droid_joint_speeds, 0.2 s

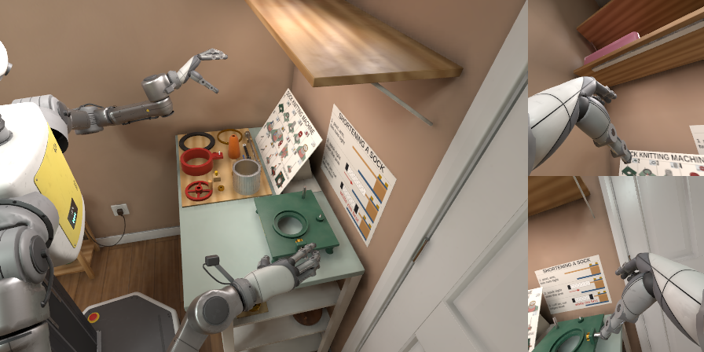R joints 0 54 -20 130 -11 -34 112, 583 -271 268, 61 64 -47, 79 -44 42, 104, tips 9 -10 133, 25 112 135, 6 113 135, -11 113 131. L joints 2 57 -1 125 -23 -35 100, 614 422 424, 92 -18 -35, -39 -37 -84, 104, tips 9 10 133, 25 -112 135, 7 -113 135, -11 -113 131. Torso joints 738. Base. Camera 345 -651 898, 30 69 -66, 93 -37 4

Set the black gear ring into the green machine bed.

[0.00, 0.00, 0.00, 0.00, 0.00, 0.00, 0.00, 0.00, 0.000, 0.000, 0.000, 0.000, 0.000, 0.000, 0.000, 0.000, 0.000, 0.000, 0.000, 0.000, -0.08, -0.43, 0.24, -0.02, 0.27, 0.09, 0.32, 0.00, 0.000, 0.000, 0.000, 0.000, 0.000, 0.000, 0.000, 0.000, 0.000, 0.000, 0.000, 0.000, 0.000, 0.000, 0.000, 0.00]
